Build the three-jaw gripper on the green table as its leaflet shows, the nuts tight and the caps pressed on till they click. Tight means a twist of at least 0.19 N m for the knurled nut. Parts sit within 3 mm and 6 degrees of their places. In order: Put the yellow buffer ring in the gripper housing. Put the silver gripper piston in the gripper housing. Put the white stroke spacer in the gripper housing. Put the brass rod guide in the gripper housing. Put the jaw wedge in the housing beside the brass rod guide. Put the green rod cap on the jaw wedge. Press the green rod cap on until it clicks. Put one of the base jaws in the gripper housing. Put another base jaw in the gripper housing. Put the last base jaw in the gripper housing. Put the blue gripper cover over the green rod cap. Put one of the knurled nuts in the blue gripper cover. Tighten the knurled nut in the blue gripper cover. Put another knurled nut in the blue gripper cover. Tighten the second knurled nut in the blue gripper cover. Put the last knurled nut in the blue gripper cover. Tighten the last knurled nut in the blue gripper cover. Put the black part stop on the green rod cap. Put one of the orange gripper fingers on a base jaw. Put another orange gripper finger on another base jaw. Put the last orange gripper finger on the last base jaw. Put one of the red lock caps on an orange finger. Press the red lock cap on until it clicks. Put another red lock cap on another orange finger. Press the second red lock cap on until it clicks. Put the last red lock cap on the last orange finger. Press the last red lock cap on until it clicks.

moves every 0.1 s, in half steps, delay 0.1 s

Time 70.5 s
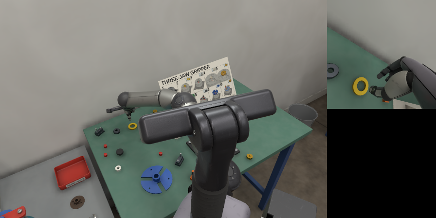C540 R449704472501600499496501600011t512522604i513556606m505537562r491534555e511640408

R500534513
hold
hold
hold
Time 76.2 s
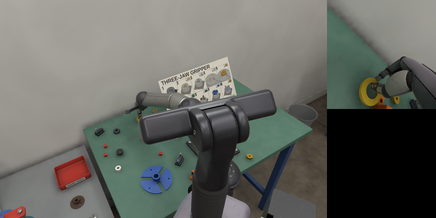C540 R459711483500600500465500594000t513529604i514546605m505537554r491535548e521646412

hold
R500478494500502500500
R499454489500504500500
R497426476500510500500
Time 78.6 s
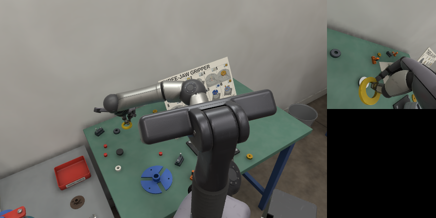C540 R454679437500600499534500594000t514530604i514547605m505538552r491536546e520620404

B500500499
B499500492
B496501480
B493502465
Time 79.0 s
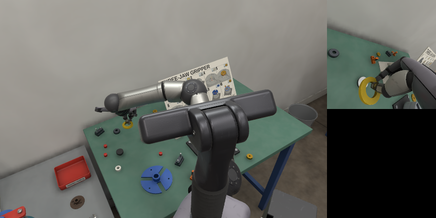C540 R458680438500600499537500593000t514530604i514547605m505538552r491536546e524620404

R504496495502500501500 B491503452
B489504441
B487505433
B486505428
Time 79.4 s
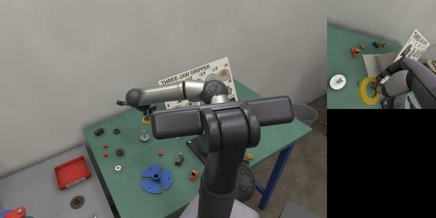C540 R486679444500600500552500585000t514530604i514547605m505538552r491536546e544620399

B486505427
B487505428
R498498499 B488505432
B489504439
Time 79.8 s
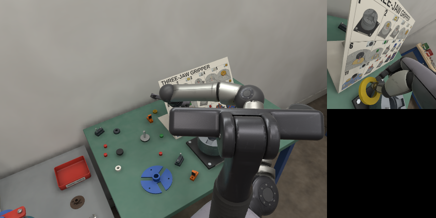C540 R521679445500600500569500572000t514530604i514547605m505538552r491536546e569620389

B491503450
B493502463
B495502477
B498501490
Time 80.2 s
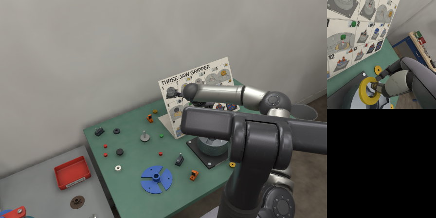C540 R541679443500600500577500564000t514530604i514547605m505538552r491536546e581620381

Rt500509497i502490496
hold
hold
hold
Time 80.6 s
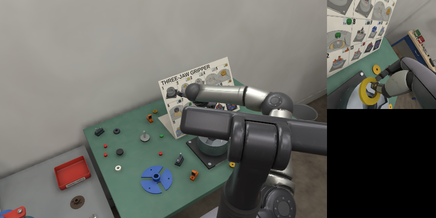C540 R541679443500600500577500563000t513530604i514546605m505538552r491536546e581620381

R501498496500502500500
R505500494500510500500
R513504490500520500500
R524514481501534498500
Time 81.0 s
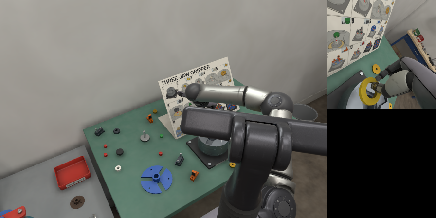C540 R542680442500600500580500560000t513530604i514546605m505538552r491536546e581620381

R534526471500546500500
R539532463500554500500
R542530457500558500500e513514503
R540522450498560499500
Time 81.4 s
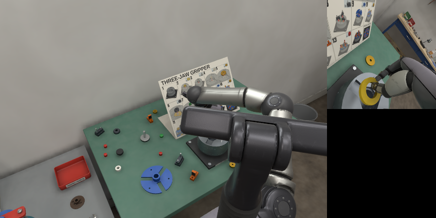C540 R548684437499600500594500535000t513530604i514546605m505538552r491536546e582621381

R535516446498558499500
R527524452498552499500e503496497
R519534461500542500500
R509542476500526500500
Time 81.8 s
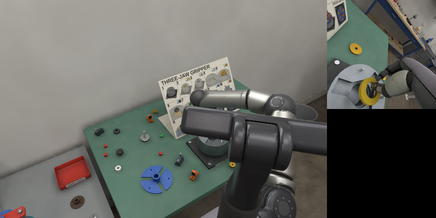C540 R553689430500600500600500505000t513530604i514546605m505538552r491536546e584622381

R503540487
R500528494
R500514497
hold
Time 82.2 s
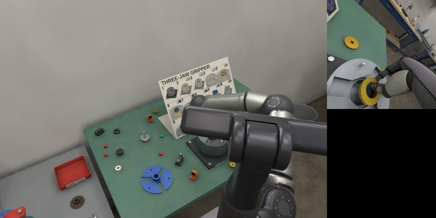C540 R554694428500600500600500500000t513530604i514546605m505538552r491536546e583623382

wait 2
R498500499500500497500
R497504500498500496500
R494510500498500493500
R494512500
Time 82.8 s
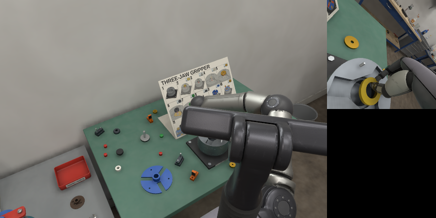C540 R554695429501600499600499500000t513530604i514546605m505538552r491536546e581623383

R497514500
R498512499
R500510497
R500508497
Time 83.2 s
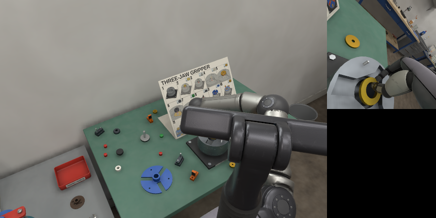C540 R554697429503600499600497500000t513530604i514546605m505538552r491536546e580624384

R500506497
hold
R498502499
hold
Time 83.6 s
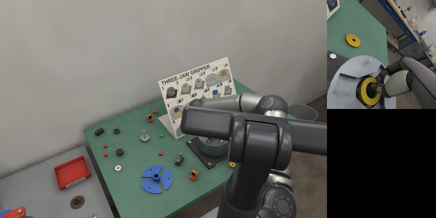C540 R554698429503600499600497500000t513529604i514546605m505538552r491536546e580624384

hold
hold
Rt500505498i500495498
Rt500501500i500500501
Rt500499500i500502500
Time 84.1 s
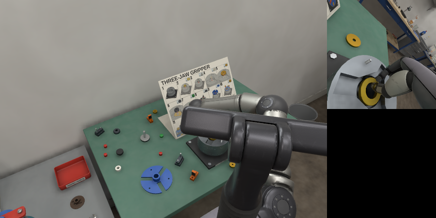C540 R553699429503600499600497500001t513528604i514546605m505538552r491536546e580625384

Rt500498500i500503500
Rt500497500i500505500
Rt500494499i499510500m500500502r500499502
Rt500494500i499512501m500497504r500499504
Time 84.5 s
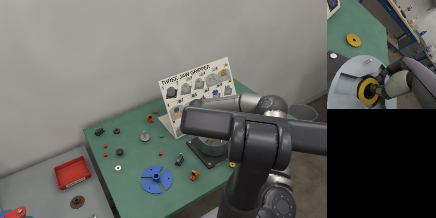C540 R553699429503600499600497500006t513524604i514547604m505538553r491536547e580625384

Rt500497500i498514501m500499504r500499504
Ri498512501m500499506r500499505
Rt500501500i498508501r500499504
R500498497m500500504r500499504
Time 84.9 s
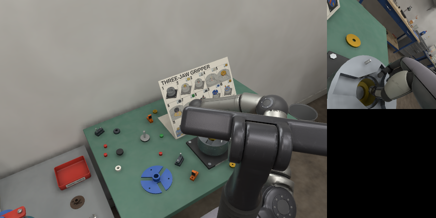C540 R554698429503600499600497500014t513521604i512560605m505536559r491534553e580624384

R500492497
R500482497i500501500m500500502
R500472497i500497500r500500501
R500462497500500503500i501495500
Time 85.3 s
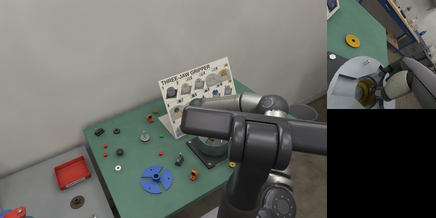C540 R554696429503600499600497500015t513522604i512562605m505536561r491534555e580624383

R498454499502500504500i501495500m500501501
R498454499502500504500
R500458497502500504500i500498500e504476485
R500470497e502480488
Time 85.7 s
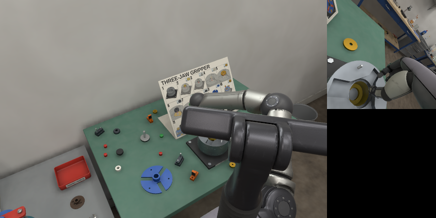C540 R554689429501600500600499500013t513522604i513558605m505537562r491534555e582620381

Re499486492
hold
hold
hold
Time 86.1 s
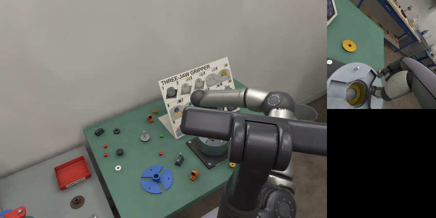C540 R554688429500600500600500500013t513522604i513557606m505537562r491534555e582619380

R480490502500492500500
R460484508500480500500t500499500
R428486518500464500500
R403494525500450500500
R385502531502440501500
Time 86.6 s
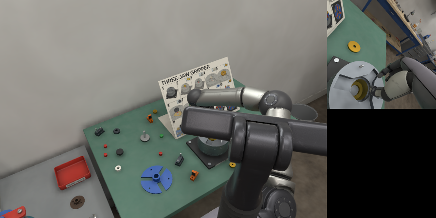C540 R547686431500600500599500512013t513521604i513557606m505537562r491534555e575617381

R376508532502436501500e427508515
R375510531502436501500e427514515
R376514529502436501500e429520513
R376516529502436501500e430520509
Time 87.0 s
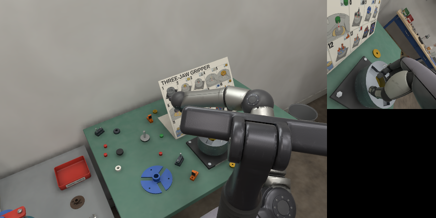C540 R527687436500600499589500546014t513521604i513557606m505537562r491534555e562619383

R377518528502434501500e431524507
R376518526502434501500e431528507
R376520524502434501500e432532506
R377522522502436501500e435536503
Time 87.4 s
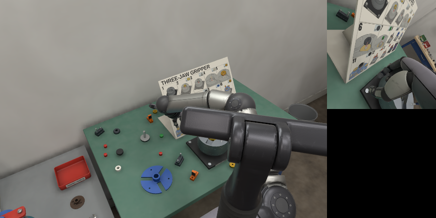C540 R506691441500600499566501576014t513521604i513557606m505537562r491534555e551623384

R377524522502436501500e435540500
R378524521502436501500e435546500
R380524519502436501500
R386526517502440501500
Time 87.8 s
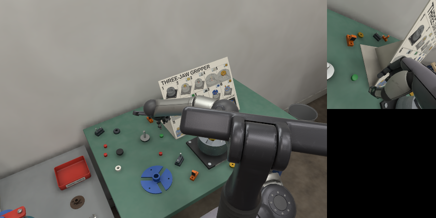C540 R486695445500600499534501594014t513521604i513557606m505537562r491534555e539631384

R399526514502446501500
R422526513502458501500
R445522509502470501500
R469516506502482501500
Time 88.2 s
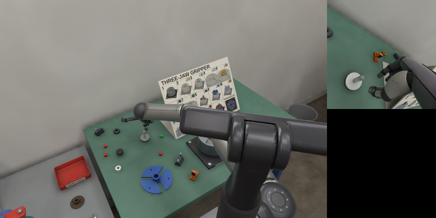C540 R470699447500600499506501600014t513521604i513557606m505537562r491534555e530639383

hold
hold
R498498499
hold
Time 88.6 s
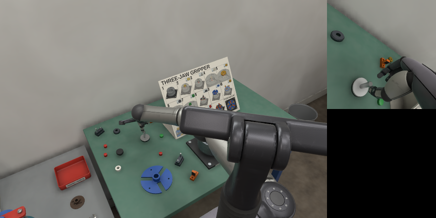C540 R467701448500600500500500600014t513521604i513557606m505537562r491534555e529641382

hold
R500498497
R500504497
R501516496
R501524496503500500500
R501530496
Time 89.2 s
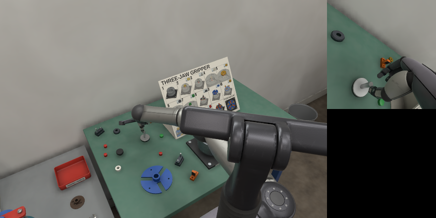C540 R467703448500600500500500600014t513521604i513557606m505537562r491534555e529642382

R501528496
R500524497
R500518497500500500500
R500512497
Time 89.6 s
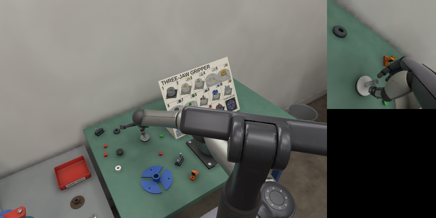C540 R467707448500600501500499600014t513521604i513557606m505537562r491534555e528644382

R500508497
hold
hold
hold
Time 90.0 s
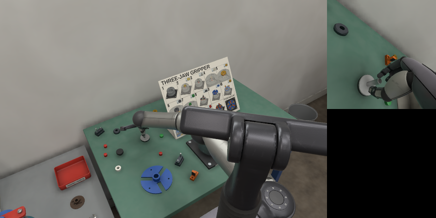C540 R467709448500600500500500600014t513521604i513557606m505537562r491534555e528644382

Rt500504500i500494500
hold
Rt500504500i501494500
Rt500504500i501494500
hold
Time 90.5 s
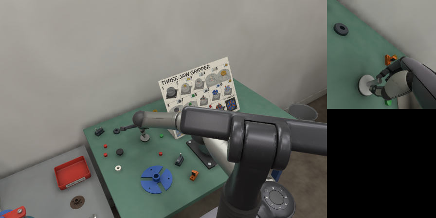C540 R467709448500600500500500600007t513525604i513552606m505537562r491534555e528644382

Rt500504500i500499499
Rt500504500
Rt500504500
Rt500502499i501494499
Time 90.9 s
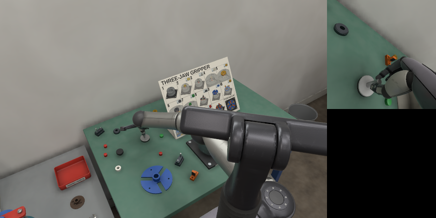C540 R467709448500600500500500600003t513528605i513551605m505537562r491534555e528644382

Rt500506498i501490498m500500498r500500498
Rt500504498i501492498m500500497
Rt500505498r500500497
R500496497t501506498m500500497
R500490497r500500498
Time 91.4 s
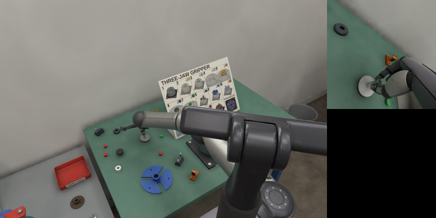C540 R467709448500600500500500600002t513528604i514548605m505537560r491534553e528644382

R500480497t501507498m500500497r500500498
R500470497i501494498r500500498
R500464497t500508498i501492498m500500497r500500498
R500462497t500509497i501492497r500500498
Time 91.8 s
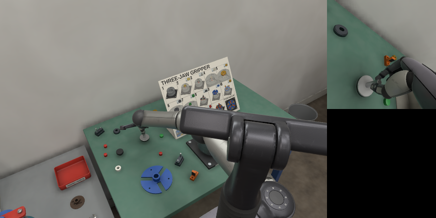C540 R467706448500600500500500600002t513528604i514548605m505537557r491534551e529642382

R500468497t501510497i502490497m500500498r500501498
Rt501511497i502489496m500500498r500501498
Rt502513496i502488495
Rm500501498r500501499
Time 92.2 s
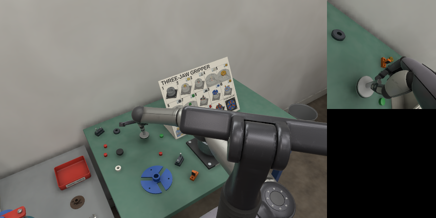C540 R467702447500600500500500600001t513529604i514547605m505537554r491535548e529640382

Ri501488495r500501499
hold
R503492497
R515480497500504500500e518488507
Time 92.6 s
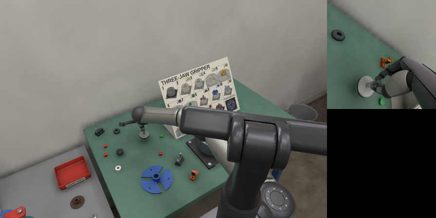C540 R467702447500600500500500600001t513529604i513547605m505538552r491536547e529640382

R534464494500510500500e532470511
R565450492498518499500e559450513
R595442486498526499500
R616442483498532499500
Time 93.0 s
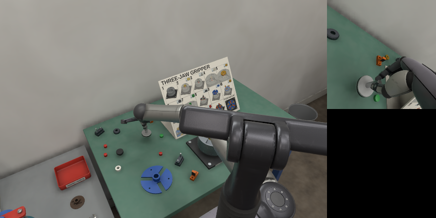C540 R474697447500600500506500600001t513529604i513547605m505538552r491536547e537633384

R626442478500534497500
R627444473500536497500
R627446471500536497500e600444490
R626448468498534499500
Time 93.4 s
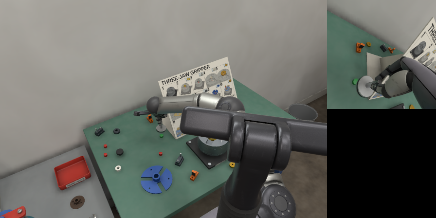C540 R494688444501600500525500597001t513529604i513547605m505538552r491536547e554621384

R626450465498534499500
R629454462498534499500
R628458459500536497500
R630466460498536496500e600482471
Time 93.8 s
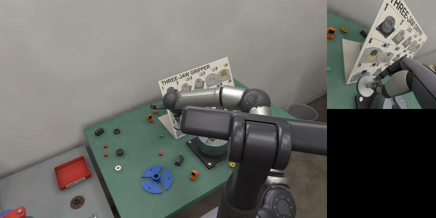C540 R515680439501600500543500590001t513529604i513547605m505538552r491536547e570614380

R632474462497536497500
R633486463497538497500
R629500465497538497500
R603528471498530499500
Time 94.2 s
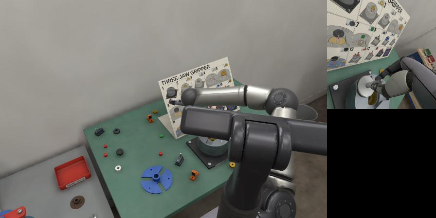C540 R537676433501600499561500579001t513529604i513547605m505538552r491536547e587614375

R571552481498522499500e546528495
R537562490e523528506
R515556494e507522511
R504536495500502497500e498512509
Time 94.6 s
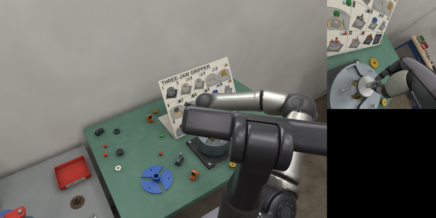C540 R549684431501600498570501571001t513529604i513547605m505538552r491536547e593618375

hold
R500502497
hold
hold
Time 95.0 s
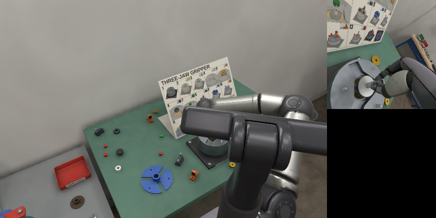C540 R549688430502600498570500571001t513529604i513547605m505538552r491536547e592619376

R497500497
R495504496501500498500
R494508495503500497500
R494510495
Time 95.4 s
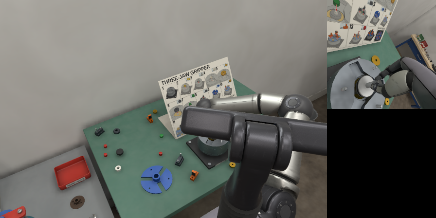C540 R549689430503600498570499571001t513529604i513547605m505538552r491536547e591619376

R495508496
R497506497500500497500
R497506497
R498504499
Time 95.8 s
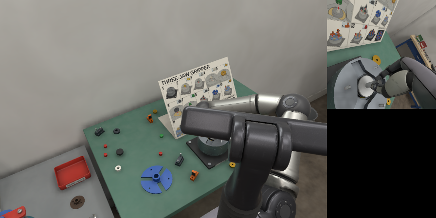C540 R549690430504600499570498571001t513529604i513547605m505538552r491536547e590619377

R498504499
R498504499
R498508499
R498510499
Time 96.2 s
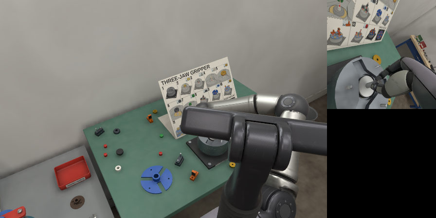C540 R548692430505600499570498571001t513529604i514547605m505538552r491536547e590619377

R500512497
R500512497
R500512497
R498512499
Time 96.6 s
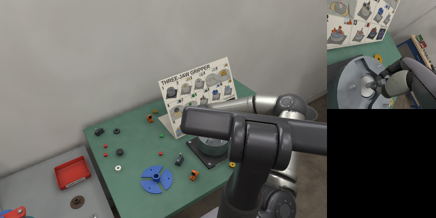C540 R548694430504600499570498571001t513529604i514547605m505538552r491536547e589620378

R498512499
R498510499
R500510497
R498508496
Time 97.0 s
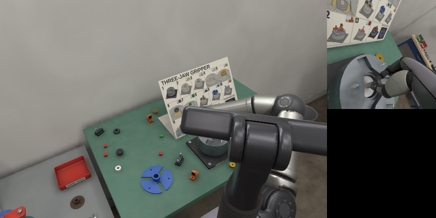C540 R548697430505600499570498571001t513529604i514547605m505538552r491536547e588620378

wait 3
R498500499t500507498i501492498
Rt500501500i500499500
Rt500499500i500501500
Rt500497500i500502499
